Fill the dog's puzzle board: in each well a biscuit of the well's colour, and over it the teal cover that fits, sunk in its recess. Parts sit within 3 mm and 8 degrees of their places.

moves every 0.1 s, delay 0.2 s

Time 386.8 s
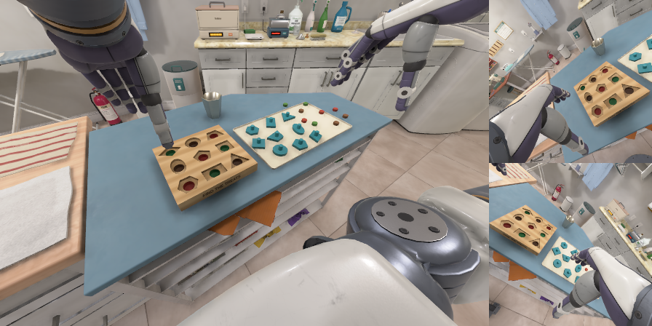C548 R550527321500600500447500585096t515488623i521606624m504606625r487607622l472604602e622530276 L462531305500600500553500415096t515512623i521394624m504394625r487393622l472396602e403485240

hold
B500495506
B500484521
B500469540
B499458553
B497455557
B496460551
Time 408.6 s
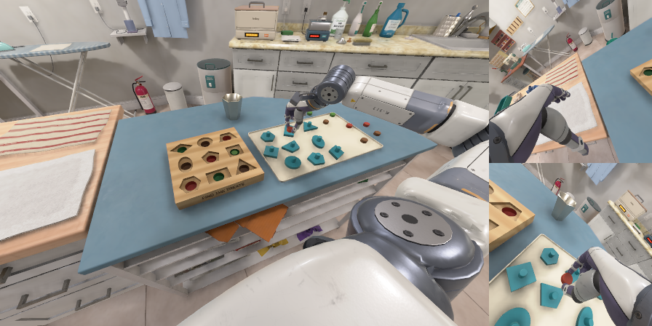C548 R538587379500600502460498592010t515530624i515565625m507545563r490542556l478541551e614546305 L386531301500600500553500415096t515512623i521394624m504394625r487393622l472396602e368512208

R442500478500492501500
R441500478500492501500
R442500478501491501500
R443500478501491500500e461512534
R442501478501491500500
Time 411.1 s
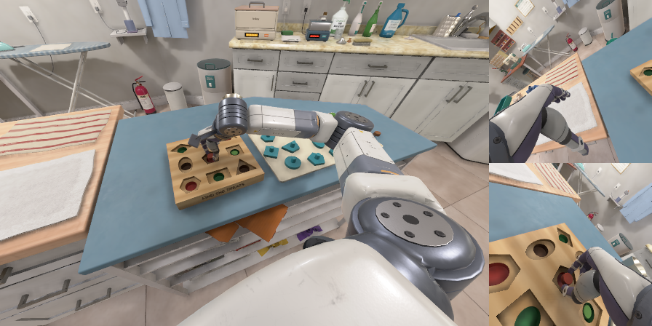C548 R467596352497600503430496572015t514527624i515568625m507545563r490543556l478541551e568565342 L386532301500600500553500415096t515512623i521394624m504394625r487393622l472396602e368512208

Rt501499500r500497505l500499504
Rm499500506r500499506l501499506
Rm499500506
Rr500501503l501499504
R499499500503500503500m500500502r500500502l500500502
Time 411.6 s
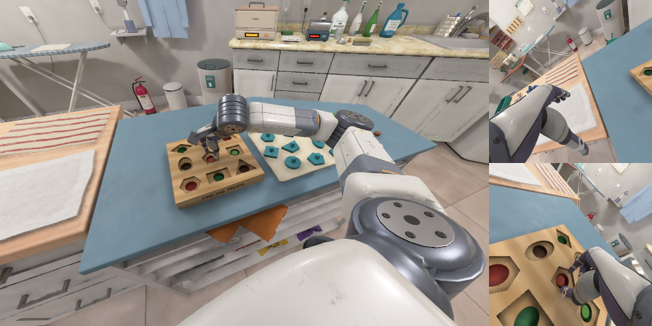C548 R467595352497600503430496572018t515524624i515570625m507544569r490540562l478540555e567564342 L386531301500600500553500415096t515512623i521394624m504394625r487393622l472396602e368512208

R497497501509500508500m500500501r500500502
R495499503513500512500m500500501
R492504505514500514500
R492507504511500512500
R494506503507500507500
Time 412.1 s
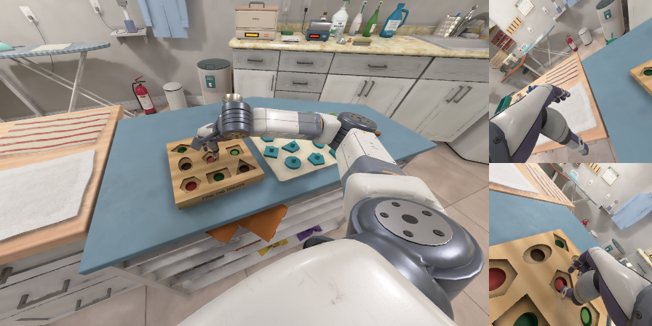C548 R466594353488598513431482570017t515524624i515570625m506543573r490541566l478539559e570566341 L386532301500600500553500415096t515512623i521394624m504394625r487393622l472396602e368512208

R497504502
R498505501
R500505501
R501503502
R502502503
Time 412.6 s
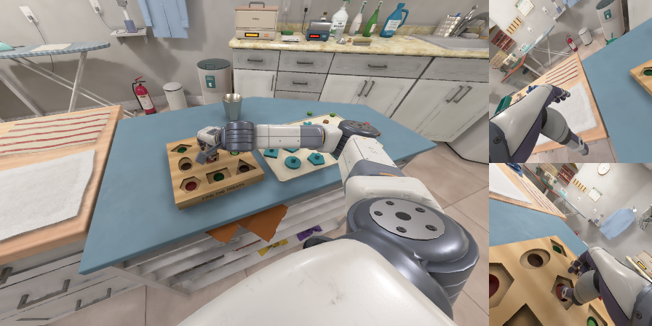C548 R463596355478595524434467568017t515524624i515570625m506543574r490541566l478539560e572570339 L386532301500600500553500415096t515512623i521394624m504394625r487393622l472396602e368512208

Rt499498500
R501499502
R500495501t499497501
R504490502
R510486504
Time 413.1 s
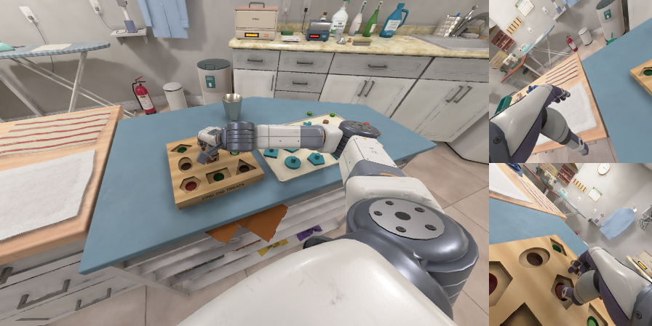C548 R463597356478595523434468568016t515525624i515570625m506543574r490541566l478539560e573570339 L386532301500600500553500415096t515512623i521394624m504394625r487393622l472396602e368512208

R513487505t500501500
R508492503
hold
hold
hold
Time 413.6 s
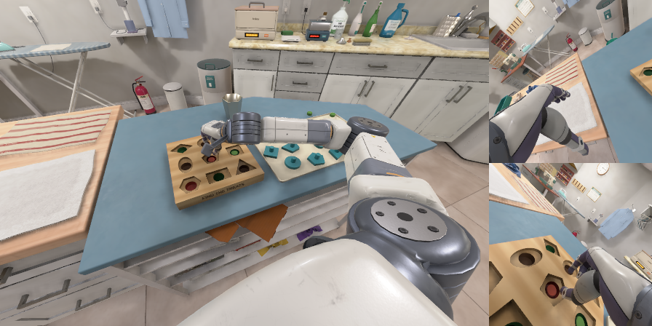C548 R467592357478595524434467568018t515523625i515570625m506543574r490541566l478539560e576567338 L386531301500600500553500415096t515512623i521394624m504394625r487393622l472396602e368512208

R502493501
R507486503499501500500t500497500i500503500
R523487511498504500500
R539494520497506499500t500498500
R551499526497508498500
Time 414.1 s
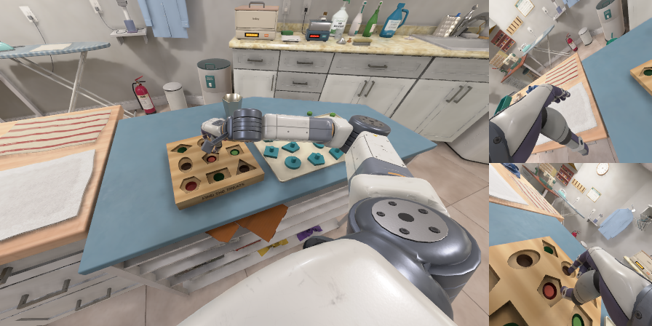C548 R468589358478595523434468568019t515523625i515570625m506543574r490541566l478539560e577566338 L386532301500600500553500415096t515512623i521394624m504394625r487393622l472396602e368512208

R554499527496509498500
R555500527496509498500
R554500527496509498500
R554500527496509498500
R554500527496509498500
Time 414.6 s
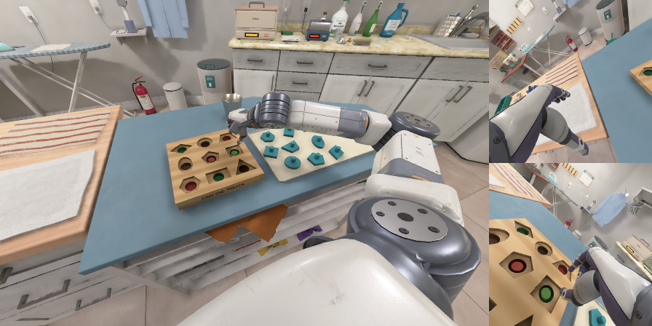C548 R491588369483596520443473578022t515521625i515573625m506544574r490541566l478539560e595558328 L386531301500600500553500415096t515512623i521394624m504394625r487393622l472396602e368512207

R554500527497509499500
R553500527497509499500
R554500527496509498500
R553500527496508498500
R553500527496508498500
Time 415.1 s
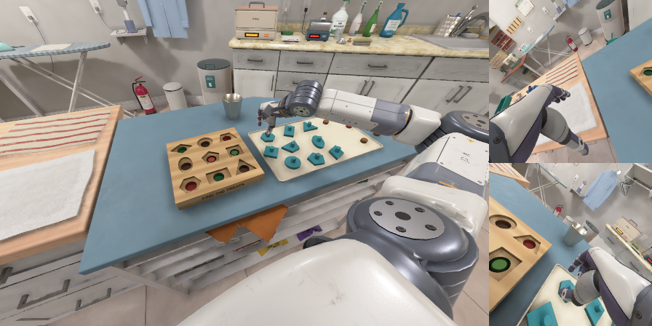C548 R518588382488598517455480587022t515521625i515573625m506544574r490541566l478539560e608550314 L386531301500600500553500415096t515512623i521394624m504394625r487393622l472396602e368512208

R554500527497509498500
R554500527497509498500e507497490
R554500527497509498500e504500494
R553500527496509498500
R554500527496509498500
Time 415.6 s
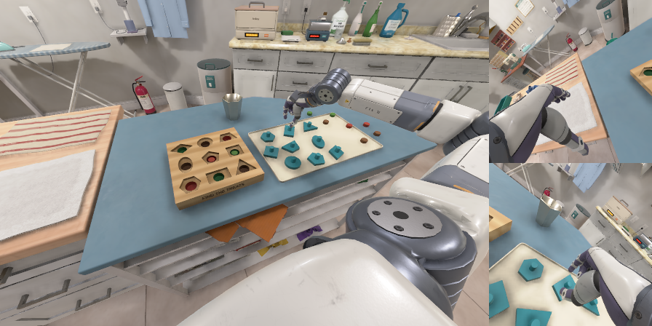C548 R545588395493599511468487594022t515521625i515573625m506544574r490541566l478539560e613546307 L386531301500600500553500415096t515512623i521394624m504394625r487393622l472396602e368512208

R553500527496509498500
R554500527497509498500
R553503527497509498500
R554507527497509498500
R550514525496508498500
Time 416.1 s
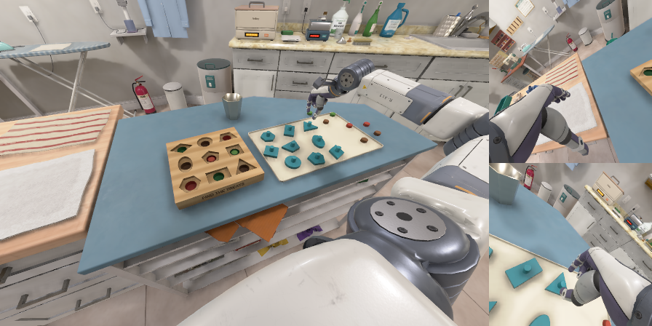C548 R571587408497600505482494598022t515521625i515573625m506544574r490541566l478539560e613546307 L386531301500600500553500415096t515512623i521394624m504394625r487393622l472396602e368512208

R545520523497508498500
R531523516498506498500
R516521509
R505514503
hold
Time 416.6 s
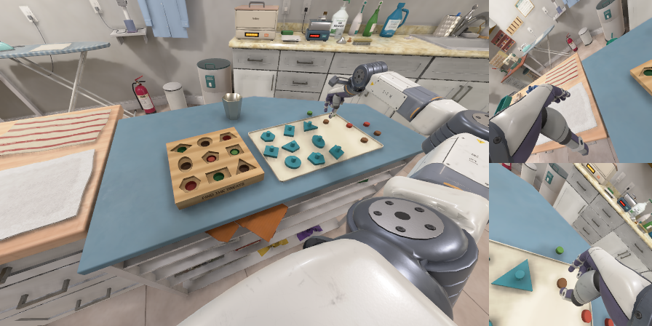C548 R594594419499600500495500600022t515521625i515573625m506544574r490541566l478539560e609550313 L386531301500600500553500415096t515512623i521394624m504394625r487393622l472396602e368512207

R500500500
hold
hold
R500506500
R500512500t500507500i500495500
R500516499
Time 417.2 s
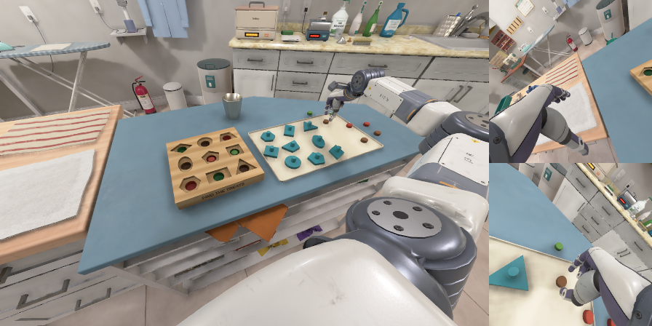C548 R596598420500600500496500600022t515521625i515573625m506544574r490541566l478539560e609550314 L386531301500600500553500415096t515512623i521394624m504394625r487393622l472396602e368512208

R500515500t500507500i500495500
R500510500t500506500i500495500
Rt500505500i500495500
Rt500500499i500499500
Rt501504498i501495498r500500499
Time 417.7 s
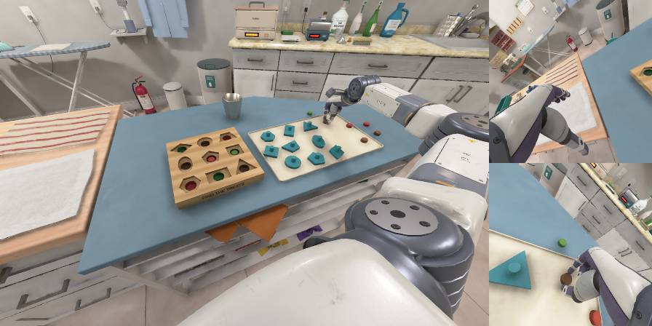C548 R596604420500600500496500600012t515529625i515568626m506544574r490541566l478539560e608551314 L386531301500600500553500415096t515512623i521394624m504394625r487393622l472396602e368512208

Rt501509497i501491497m500500497r500500497l501500497
Rt501511497i501490497
Ri501491498m500500497r500500497
R500495500m500500497r500500497l501500497
R500487500t501509498m500500497
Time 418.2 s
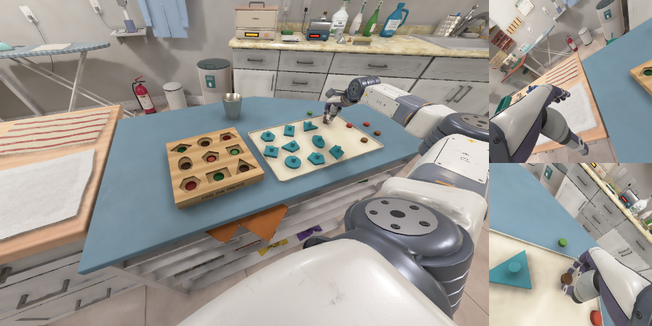C548 R596604419500600500496500600010t515530624i515566625m506544572r490541564l479539557e608551314 L386531301500600500553500415096t515512623i521394624m504394625r487393622l472396602e368512208

R494475498m500500497r500500497
R484465495500499500500m500500497r500500497l500500498
R471463490500498500500
R459471485500497500500m500500497r500501497l500501498
R450482482500496500500
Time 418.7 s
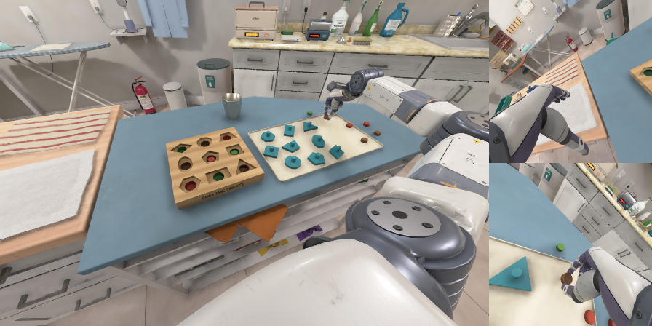C548 R593596419500600500495500600010t515530624i515566625m506544568r490540560l479539554e609550313 L386531301500600500553500415096t515512623i521394624m504394625r487393622l472396602e368512208

R446491481500495500500m500500497l500501499
R444496481500495500500
R445499481500496501500m500501498r499501499l500501499
R445500481500496501500
R445500481500496501500
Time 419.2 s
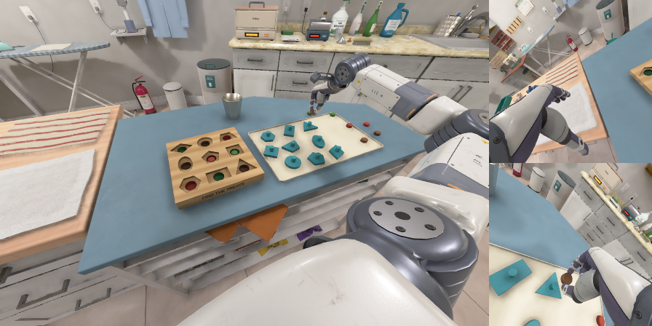C548 R570587411500600501489499599010t515530624i515566625m506544563r490541557l479541552e609549313 L386531301500600500553500415096t515512623i521394624m504394625r487393622l472396602e368512208

R444500481501495500500e490505513
R444500481501495500500e488504517
R444500481500496500500
R444500481500496501500
R444500481500496501500
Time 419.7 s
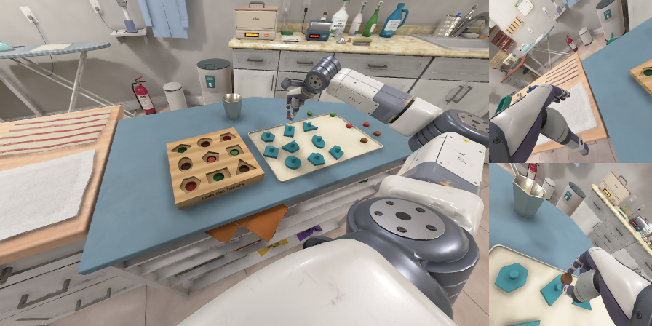C548 R542587401500600502482498598010t515530624i515566625m506545562r490542556l478541551e605552318 L386531301500600500553500415096t515512623i521394624m504394625r487393622l472396602e368512208

R445500481500495500500
R445500481500495500500
R445500481500495500500
R445500481500496500500
R444500480501496500500
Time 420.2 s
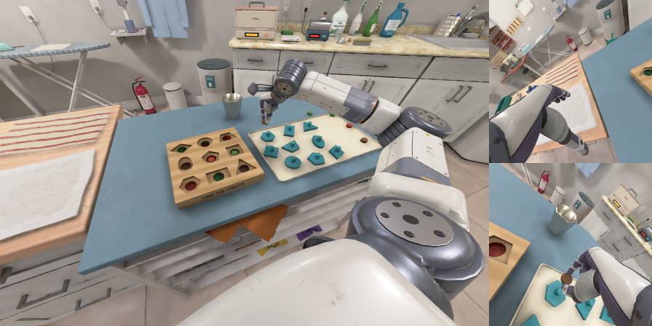C548 R515587392499600503474497597010t515530624i515566625m506545562r490542556l478541551e594556329 L386531301500600500553500415096t515512623i521394624m504394625r487393622l472396602e368512208

R444500480501496500500e462506521
R445501481500496500500e459503520
R445501481500496501500
R444503481500496501500
R446505481501496500500
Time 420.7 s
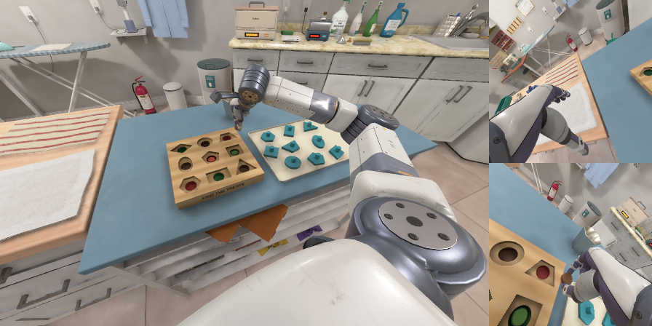C548 R488587383499600503468497595010t515530624i515566625m506545562r490542556l478541551e575560340 L386531301500600500553500415096t515512623i521394624m504394625r487393622l472396602e368512208

R447509482501495500500
R457512485
R471515490500498500500
R487512495500499500500
R496507498
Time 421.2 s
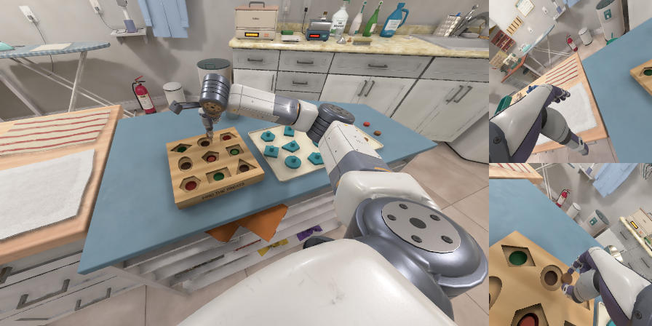C548 R462590374498600504461496592010t515530624i515566625m506545562r490542556l478541551e554562346 L386531301500600500553500415096t515512623i521394624m504394625r487393622l472396602e369512208

hold
hold
hold
R500505500
R500509500t500507498i501493498r500501500
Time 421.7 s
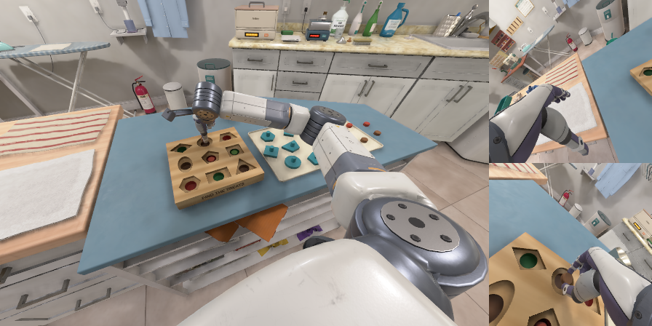C548 R458593373498600504460496592010t515530624i515566625m506545562r490542556l478541551e551564346 L386531301500600500553500415096t515512623i521394624m504394625r487393622l472396602e368512208

R500510500t500502500i500498500
R500507500t500499500i500501500r500499500
Rt500497500i500503500r500499500
Rt500497500i500503500
R500496500
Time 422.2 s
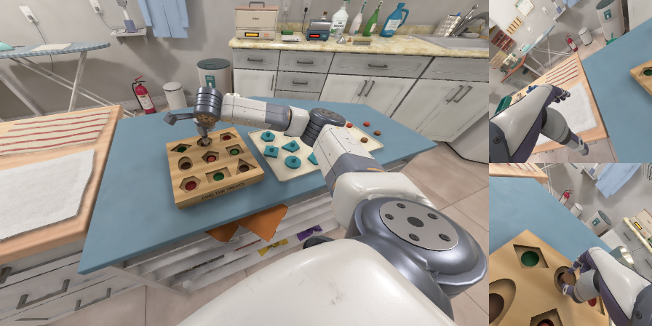C548 R458596373498600504460496592012t515529624i515567625m506545562r490542556l478541551e551565346 L386531301500600500553500415096t515512623i521394624m504394625r487393622l472396602e368512208

R500493500t500497500i500501500m500499503r500499502l500499501
R500494500m500499506r500499504l500499503
Rt500498500m500500507l501497504
Rm500500506r500500506l501499505
Rm500500502r500500505
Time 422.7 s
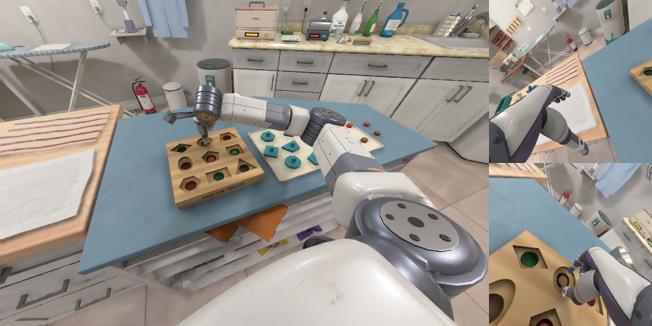C548 R458595373498600504460496592017t515525624i515570625m506544565r490541558l478540552e551564346 L386531301500600500553500415096t515512623i521394624m504394625r487393622l472396602e368512208

Rm500500502r500500504l500500503
R500495500m500500502
R500486500r500500502l500500502
R511481501500502500500t501497500i500503500m500500502
R531483502500505500500m500500502
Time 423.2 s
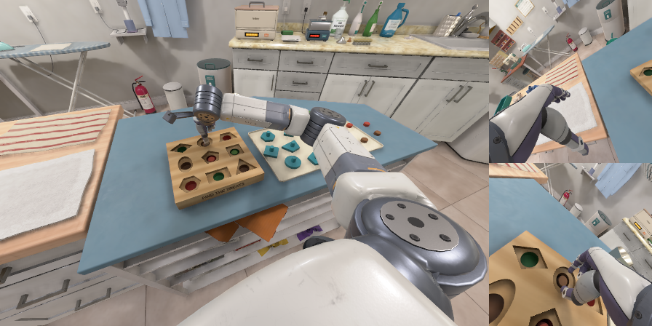C548 R458594373498600504460496592017t515524624i515570625m506544571r490540565l479539558e551564346 L386531301500600500553500415096t515512623i521394624m504394625r487393622l472396602e368512208

R551488504500508500500t500497500
R560493505500509500500
R562497504499509500500m500500501
R561499504499509500500
R560500505499509500500
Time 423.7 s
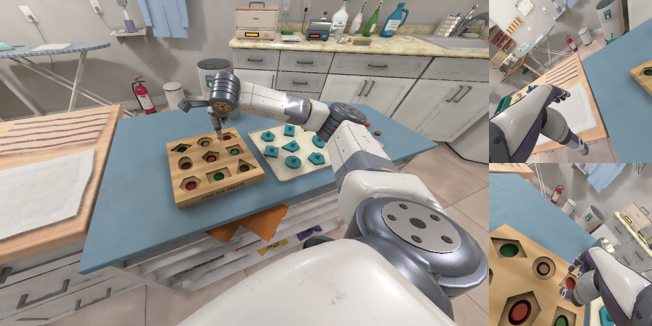C548 R474587374498600504469495595022t515521624i515573625m506544574r490540566l478539559e564560344 L386531301500600500553500415096t515512623i521394624m504394625r487393622l472396602e368512208

R560500505499510500500
R561500505499510500500
R561500505499509499500
R561501505499509499500
R560500504499509500500
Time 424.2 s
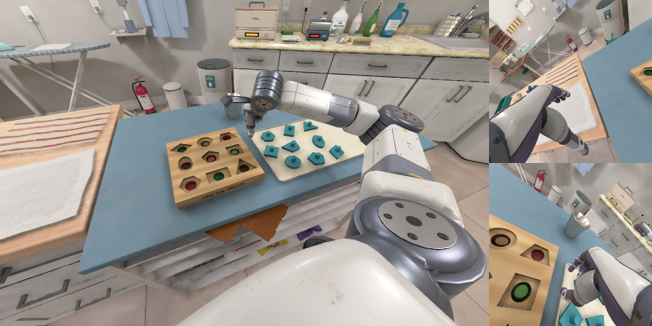C548 R504587376498600503484496599022t515521624i515573625m506544574r490540566l478539559e589557332 L386531301500600500553500415096t515512623i521394624m504394625r487393622l472396602e368512208

R560500504499510500500
R561499505500510500500
R560500505500509500500
R560500505500509500500
R560500504499509499500
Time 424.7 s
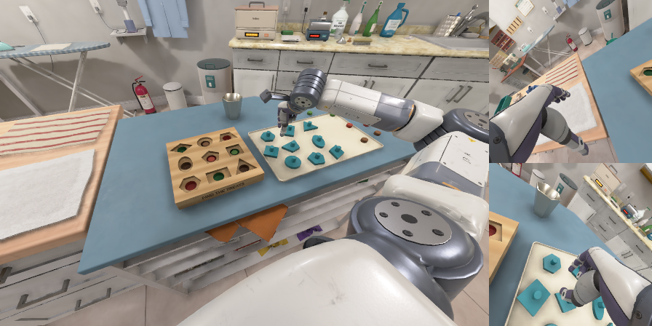C548 R534587378499600502500498600022t515521624i515573625m506544574r490540566l478539559e609549314 L386531301500600500553500415096t515512623i521394624m504394625r487393622l472396602e368512208

R561500504499510499500
R561500504499510500500
R560500505500509500500
R561500505500509500500e510490470
R561500505500509500500e508495474
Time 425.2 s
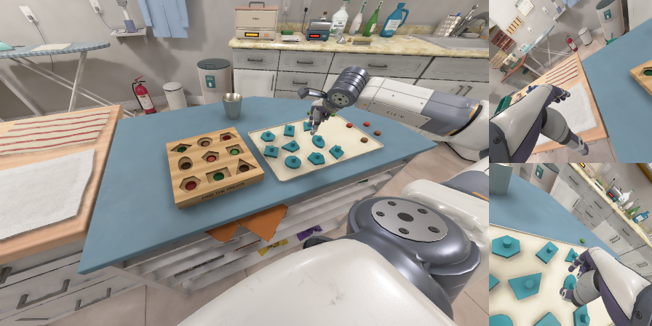C548 R564587380500600501516499599022t515521624i515573625m506544574r490540566l478539559e619541295 L386531301500600500553500415096t515512623i521394624m504394625r487393622l472396602e368512208

R560500505500510500500
R560501505499510500500
R560502504499509499500
R559504504500509499500
R558509504500509499500e502500492
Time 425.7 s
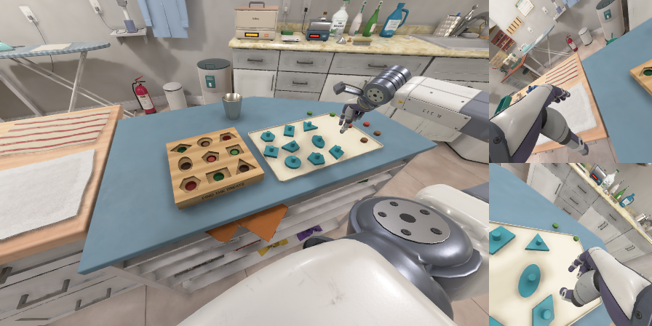C548 R594587382499600501532499595022t515521624i515573625m506544574r490540566l478539559e622537283 L386531301500600500553500415096t515512623i521394624m504394625r487393622l472396602e368512208

R555517504500509500500
R543522504500507500500
R526524502
R511518501
R503509500
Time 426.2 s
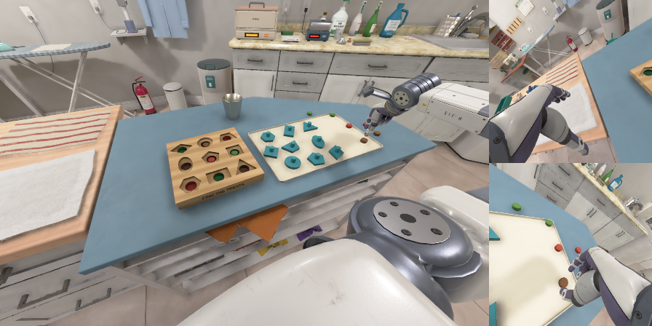C548 R621593384500600500545500589022t515521624i515573625m506544574r490540566l478539559e623536280 L386531301500600500553500415096t515512623i521394624m504394625r487393622l472396602e368512208

R500501500500501500500
hold
hold
R499507500
R499513500t500505500i500495500
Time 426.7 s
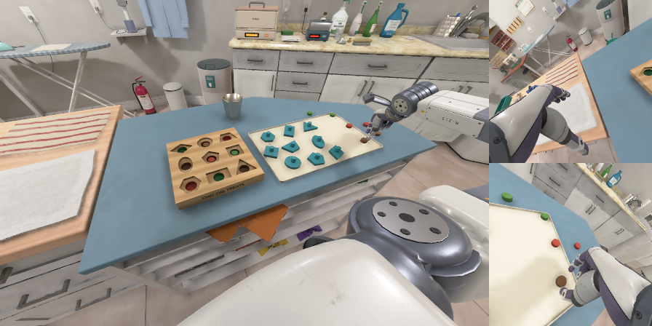C548 R624598384500600500547500588022t515521624i515573625m506544574r490540566l478539559e623536280 L386531301500600500553500415096t515512623i521394624m504394625r487393622l472396602e368512208

R500516500
R500514501
R500510500t500504500i500495500
Rt500504500
Ri500495500
